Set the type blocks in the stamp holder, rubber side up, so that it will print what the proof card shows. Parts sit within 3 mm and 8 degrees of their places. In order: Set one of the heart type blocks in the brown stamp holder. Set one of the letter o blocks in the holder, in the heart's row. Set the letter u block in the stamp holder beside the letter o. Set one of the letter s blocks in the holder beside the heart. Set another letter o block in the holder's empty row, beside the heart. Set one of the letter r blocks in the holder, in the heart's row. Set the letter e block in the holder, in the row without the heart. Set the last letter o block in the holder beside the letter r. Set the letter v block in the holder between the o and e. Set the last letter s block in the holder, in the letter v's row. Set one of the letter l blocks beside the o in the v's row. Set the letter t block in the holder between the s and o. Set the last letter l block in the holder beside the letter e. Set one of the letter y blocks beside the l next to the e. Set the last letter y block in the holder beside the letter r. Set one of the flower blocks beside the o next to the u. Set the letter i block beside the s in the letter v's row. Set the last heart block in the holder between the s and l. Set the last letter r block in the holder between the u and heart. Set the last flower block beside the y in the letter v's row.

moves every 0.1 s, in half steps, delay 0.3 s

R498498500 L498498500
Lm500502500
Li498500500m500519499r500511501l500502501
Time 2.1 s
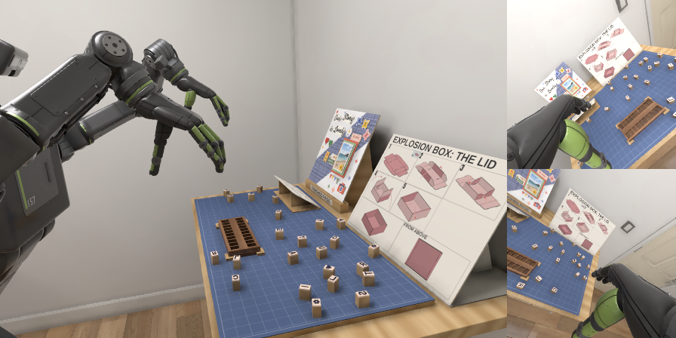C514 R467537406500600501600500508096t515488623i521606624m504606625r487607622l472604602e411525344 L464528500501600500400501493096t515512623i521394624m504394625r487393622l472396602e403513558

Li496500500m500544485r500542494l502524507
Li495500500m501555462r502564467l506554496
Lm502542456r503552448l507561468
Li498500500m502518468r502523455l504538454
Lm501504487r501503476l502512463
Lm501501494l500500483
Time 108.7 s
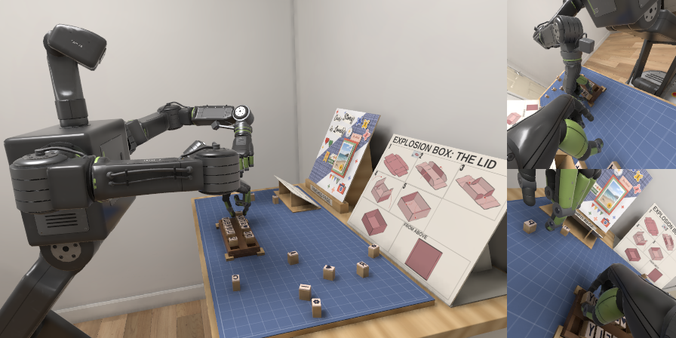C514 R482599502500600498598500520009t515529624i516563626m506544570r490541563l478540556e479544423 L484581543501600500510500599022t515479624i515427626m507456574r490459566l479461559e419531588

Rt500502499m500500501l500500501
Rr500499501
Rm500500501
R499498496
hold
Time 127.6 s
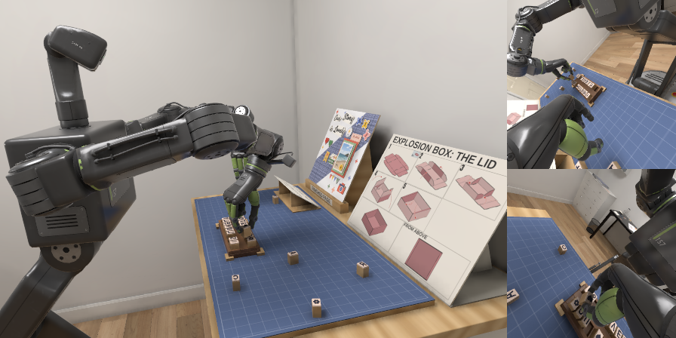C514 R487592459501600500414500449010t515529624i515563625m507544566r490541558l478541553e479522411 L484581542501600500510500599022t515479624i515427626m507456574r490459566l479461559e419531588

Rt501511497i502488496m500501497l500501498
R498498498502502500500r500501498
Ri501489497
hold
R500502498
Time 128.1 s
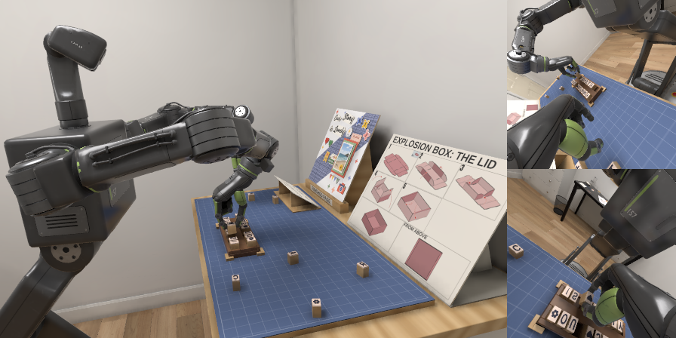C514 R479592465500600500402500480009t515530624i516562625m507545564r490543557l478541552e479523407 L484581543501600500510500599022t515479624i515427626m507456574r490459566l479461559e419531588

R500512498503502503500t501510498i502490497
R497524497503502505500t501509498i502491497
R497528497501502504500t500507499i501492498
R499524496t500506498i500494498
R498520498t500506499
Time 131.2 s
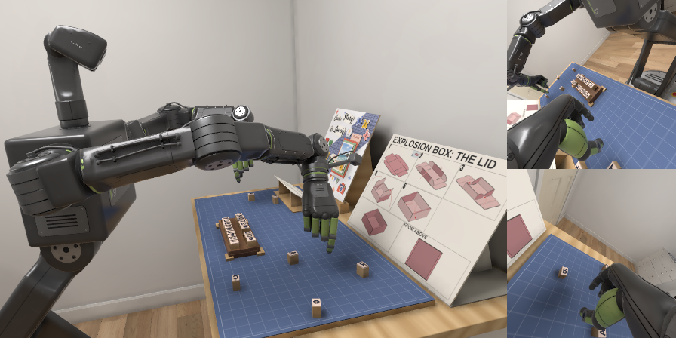C514 R539593432499600501507501400022t515522624i515573626m506544574r490541566l479539560e480527411 L484581542501600500510500599022t515479624i515427626m507456574r490459566l479461559e419531588

R521518485500482498500
hold
R500498498
hold
hold
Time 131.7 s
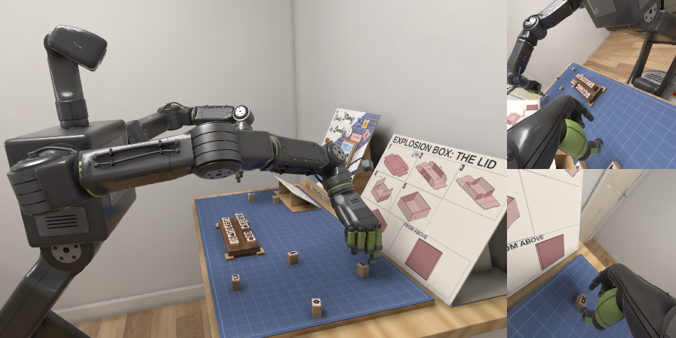C514 R554597424499600500542501409022t515522624i515573626m506544574r490541566l479539560e481530405 L484581543501600500510500599022t515479624i515427626m507456574r490459566l479461559e419531588

R497514497t500504500i499494500
R497528497502500500500
R497530497t500504500i500494499
R498520498t500504500i500494499
R498510498i500496500
Rt500503500
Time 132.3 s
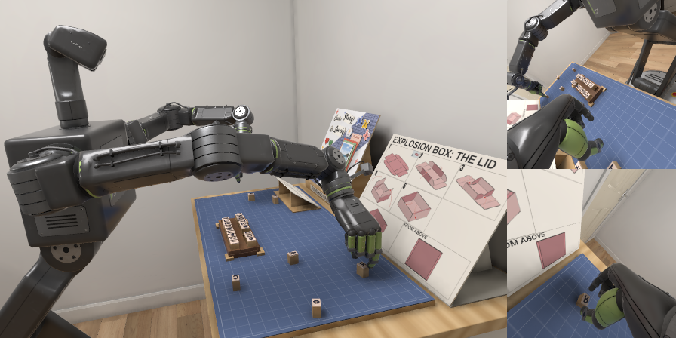C514 R554600424500600501542501409017t515524624i515569626m506544574r490541566l479539560e481531405 L484581543501600500510500599022t515479624i515427626m507456574r490459566l479461559e419531588

Ri500498500
R498494498t501511498i502489497m500500498r500500498l500500498
R494478501500502500500t502518495i503482494m500500497r500500497l500500497
R487460505500508500500m500500497l501500497
R464448522500526500500t501514496i502486496m500500497r500500497l501501497
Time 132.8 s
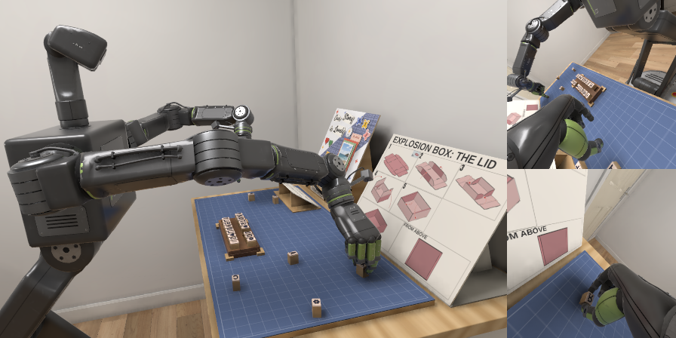C514 R554603424500600501542501409011t515528624i515564626m506544574r490541566l479539560e481533405 L484581543501600500510500599022t515479624i515427626m507456574r490459566l479461559e419531588

R440446542500546500500t501511497i502489497m500500497r500500497
R417464559500562500500t500509498i501491498m500500497l500500498
R405484570500574502500t500507498i501493498m500500497r500500497l500500498
R399498573500578502500t500505499i500495499m500500497l500500498e497530550
R397500572500580502500t500503499i500496499r499501498l500501499
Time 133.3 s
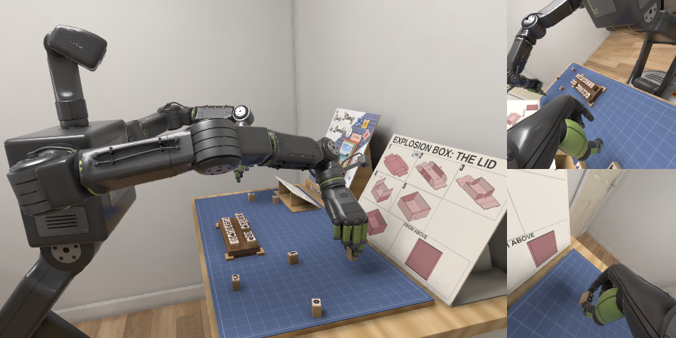C514 R547593429501600501524501403008t515530624i516562625m506544570r490541562l479540555e480528408 L484581542501600500510500599022t515479624i515427626m507456574r490459566l479461559e419531588

R398500569500580502500i500497499m500500499r499501500l500501500
R399498571500580502500t500502499i500498499m500500502r500501502l500500502
R397498572500580502500m500500503
R399500571500578502500i500499500m500500504r500500503l500499503
R402500568500576502500t501505499i501495499
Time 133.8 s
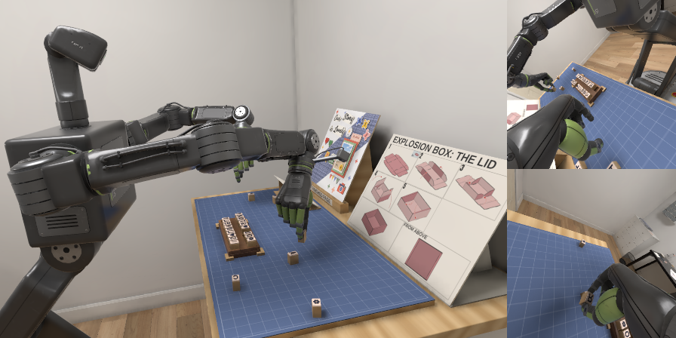C514 R521592448501600501455501411009t515529624i515563626m506544566r490541559l479540553e479531419 L484581543501600500510500599022t515479624i515427626m507456574r490459566l479461559e419531588

R408500565500574502500t501509498i501491497m500500499r500500499l500500499
R427502549502558502500m500500497r500500497
R452502531502536502500t501507499i501492498l501501498
R476502513502518502500t501509498i501492498m500500497r500500497l501501498
Rt501510498i501490498m500500497l501501498
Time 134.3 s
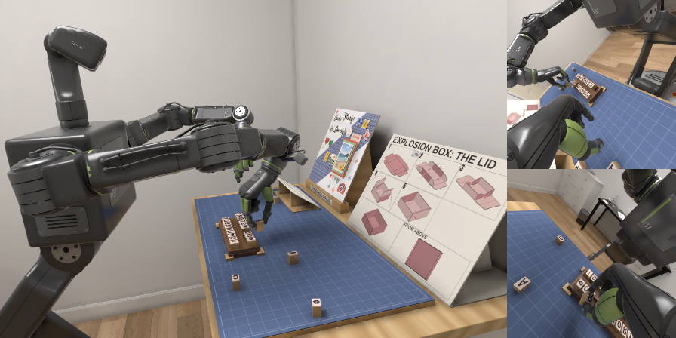C514 R495592467501600499407501462009t515530624i515563625m507544570r490541562l478540556e479531418 L484581543501600500510500599022t515479624i515427626m507456574r490459566l479461559e419531588

R498500498t501509498i501491498m500500497r500501498l500501498
R498498498500500502500t501507498i501493498m500501498l500501498
Rt501505499i501495498m500501500l500500499
Rt500503499i500496499m500500502r499500501l500499501
R498500498t500502499i500498499m500499503r500500502l500499502
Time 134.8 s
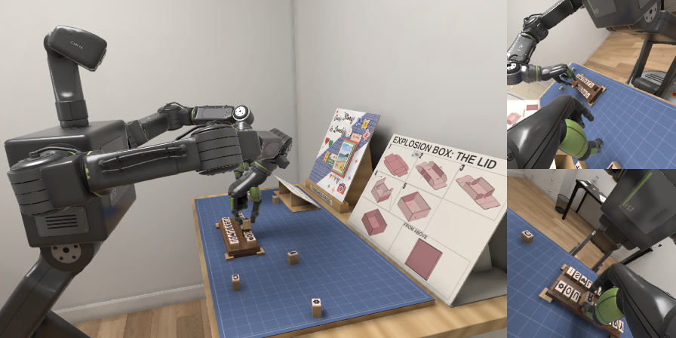C514 R489592472501600500402501479008t515530624i515562626m507544565r490541558l479541553e480532416 L484581543501600500510500599022t515479624i515427626m507456574r490459566l479461559e419531588

R498512498m500499504r500499503l500499503
R498522498502502502500r500499503
R498526498t501506499i501494499
R499524496t501510498i502490497m500501500r500501500
R497520497t501514497i502485496m500501498r500501498l501501498
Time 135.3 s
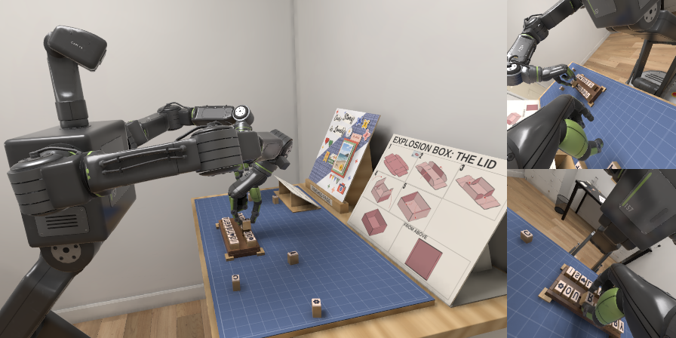C514 R489593472500600500402500479009t515529624i515563625m507544567r490542559l478540554e480533416 L484581542501600500510500599022t515479624i515427626m507456574r490459566l479461559e419531588

R498514498t501512497i502487496m500500497r500501497
R498508498t501511497i502489497m500500497
Rt500508498i501492498m500500497r500501497l500501498
Rt500506498i500494498
Rt500504499i500496499m499500500r500500499l500500499
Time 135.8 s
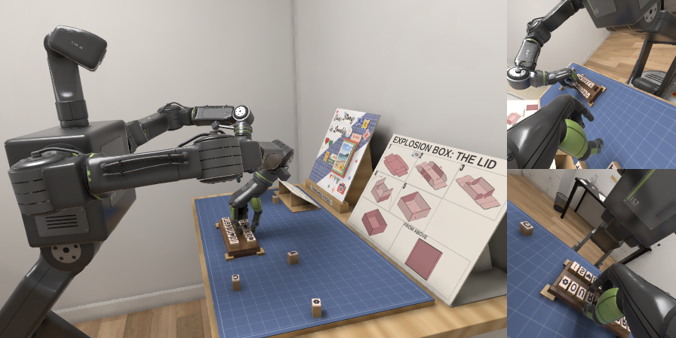C514 R489600472499600501402499480008t516530624i515562625m507544566r490542559l479541553e480536416 L484581543501600500510500599022t515479624i515427626m507456574r490459566l479461559e419531588

Rt500503499i500497499m500500501r500500501l500500501
Rt500501500i500499500r500500501l500500501
R498494498t500499500i500501500m501500500
R498488498t500497500i500503500
R499480496t500495500i500505500
R501470487500496500500t500492500i500509500m499500502r500498503l500500502
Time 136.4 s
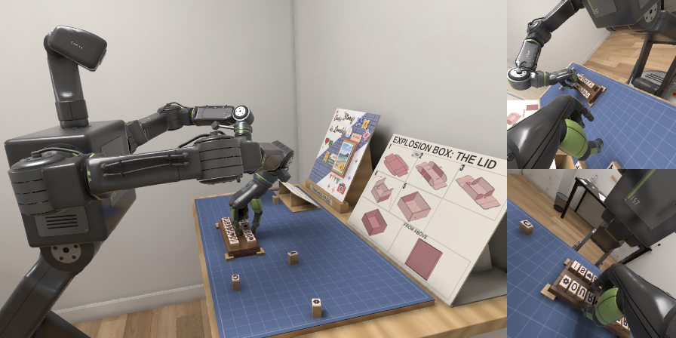C514 R489600472499600501402499480010t515529624i515563625m507544565r490543558l478542552e480537416 L484581543501600500510500599022t515479624i515427626m507456574r490459566l479461559e419531588

R507466476500490500500t500495500i500507500m499500506r500498504l501498505
R521474446500476500500i500504500r500499502l500499503
R533488415500462500500m500500506r500500502l500500503
R542496395500452498500m500500505r500500502l500500502
R545498388500448498500m500500502e500476453
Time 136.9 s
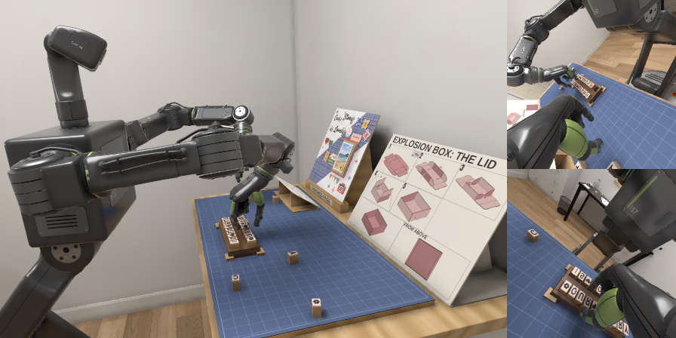C514 R491594468499600501404499474022t515522624i515572625m506544568r490541561l479540556e480533415 L484581543501600500510500599022t515479624i515427626m507456574r490459566l479461559e419531588

R547498385500446500500m500500502r500500502e496466454
R547498385500446498500r500500502l500499501e493466448
R547498385500446498500e488462447
R546498383498446498500r500500502e486466444
R548498383498446498500l501500501e485478440
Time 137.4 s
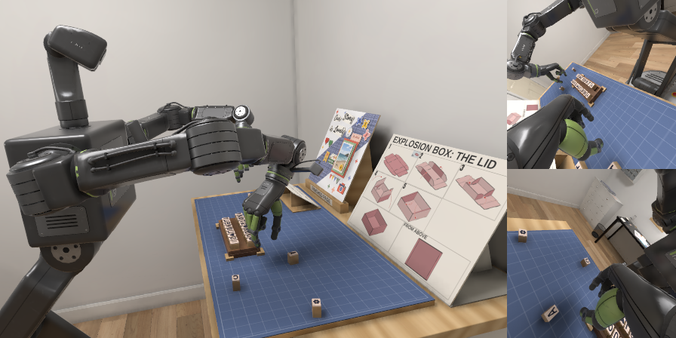C514 R503593440499600501426500433022t515521624i515573626m507544573r490541563l478540558e480527401 L484581542501600500510500599022t515479624i515427626m507456574r490459566l479461559e419531588

R547500385500446498500
R545500388500448498500
R542502395500450498500
R532512419500462500500
R519522449500476498500
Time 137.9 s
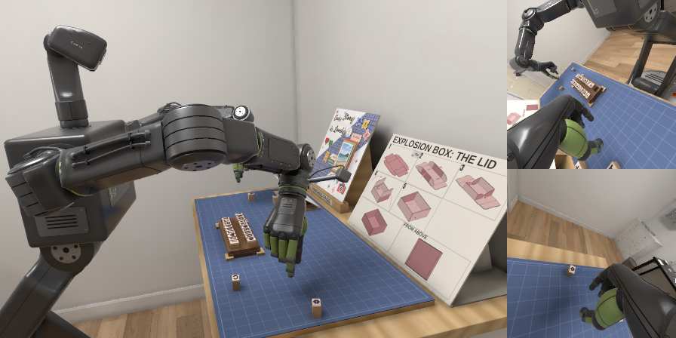C514 R516594409500600501467501405022t515521624i515573626m507544574r490541566l479539559e476520384 L484581542501600500510500599022t515479624i515427626m507456574r490459566l479461559e419531588

R509518477
R503506493
R500498500500500500500
hold
hold
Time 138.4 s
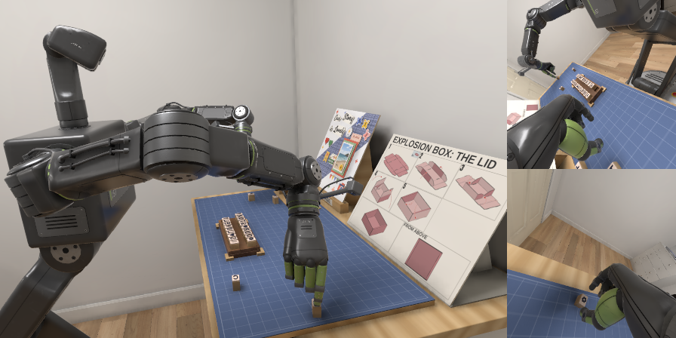C514 R523597394500600501492501400022t515521624i515573626m507544574r490541566l479539559e472521372 L484581542501600500510500599022t515479624i515427626m507456574r490459566l479461559e419531588

R498514498500502500500t500505500i500495500
R497528497
R497528497500502500500i500494500
R498520498t500504500i500494500
R498510500
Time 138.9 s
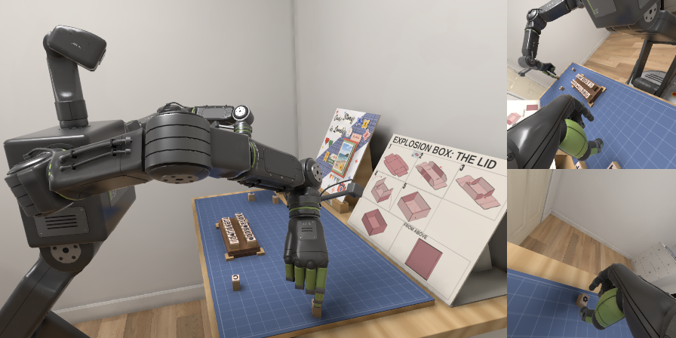C514 R523599394500600501491501400019t515524624i515570626m507544574r490541566l479539559e472521372 L484581542501600500510500599022t515479624i515427626m507456574r490459566l479461559e419531588

Rt500503500
R500498498t500502500i500496499
R498494498t500508498i501490497m500500498r500500498l500500498
R496478501500498500500t501514496i502485495m500500497r500500497
R490458512500494500500t501512496i502488496m500500497l500500497
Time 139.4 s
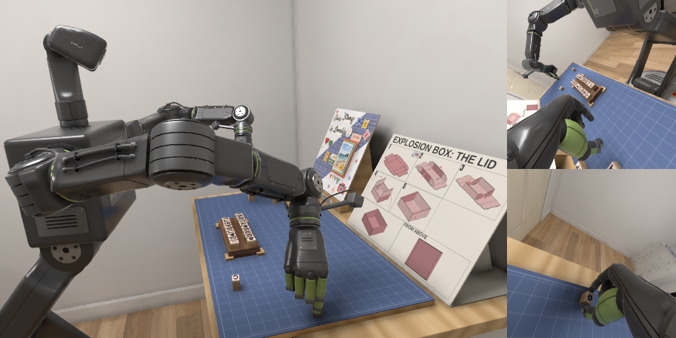C514 R523603394500600501490501400011t515528624i515564626m507544574r490541566l479539559e473524373 L484581542501600500510500599022t515479624i515427626m507456574r490459566l479461559e419531588

R477446544500478500500t501511497i502489497m500500497r500500497
R461446576500460500500t501510497i502490497m500500497r500500497l501501498
R450466599500448500500t501510498m500500497l501501498
R444488610500444500500t501509498i501491497m500500497r500500497l500501498
R444498617500440500500i501491498m500500497l500500498
